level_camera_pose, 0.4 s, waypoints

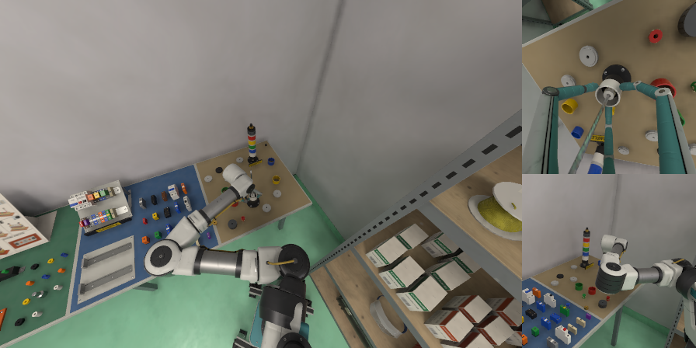R -45 866 497, 22 95 21, -93 14 34, 48, tips 0 -30 199, 26 15 199, -28 15 199. Base. Head -74 53. Camera 948, 0 80 60, 100 0 0
R489716374522595521407514534048t500500500i500500500m500500500 B500500500 E500500

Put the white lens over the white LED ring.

R489708374522595521407514534057t500493500i506503500m495503500
